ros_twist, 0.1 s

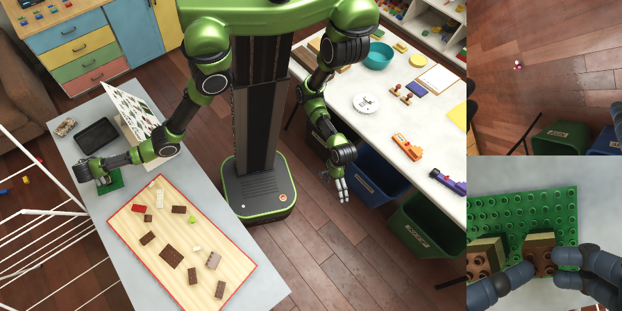R 68 -788 845, -2 -1 -100, 98 18 -2, 14, tips 0 -17 129, 12 14 130, -12 15 130. L 369 237 872, 55 3 -84, -83 -5 -55, 126, tips 0 75 145, 12 -74 147, -12 -73 147. Base. Camera 758 -261 2107, -47 7 -88, 20 98 -3

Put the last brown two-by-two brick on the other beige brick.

right_twist: {linear: {x: 0.001, y: -0.011, z: 0.021}, angular: {x: 0.00, y: 0.00, z: 0.00}}
right_gripper: {position: 0.000}
right_thumb: {thumb_x: 0.000, thumb_y: -0.090, thumb_z: 0.055}
right_index: {index_x: 0.000, index_y: 0.065, index_z: 0.030}
right_middle: {middle_x: 0.000, middle_y: 0.065, middle_z: 0.025}
left_twist: {linear: {x: 0.000, y: -0.006, z: 0.001}, angular: {x: 0.00, y: 0.00, z: 0.00}}
left_gripper: {position: 0.126}
left_thumb: {thumb_x: 0.000, thumb_y: 0.000, thumb_z: 0.000}
left_index: {index_x: 0.000, index_y: 0.000, index_z: 0.000}
left_middle: {middle_x: 0.000, middle_y: 0.000, middle_z: 0.000}
cmd_vel: {linear: {x: 0.000, y: 0.000}, angular: {z: 0.00}}
